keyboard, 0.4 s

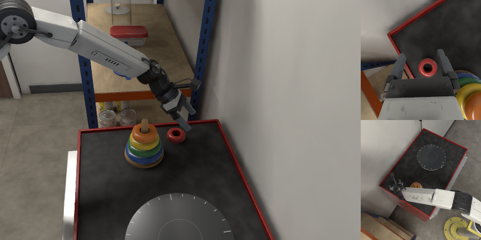R 82 590 685, 68 72 -15, -21 0 -98, 68. Camera 670, 6 66 75, 100 -9 0

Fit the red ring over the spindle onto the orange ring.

> a9 f5 w1 e3
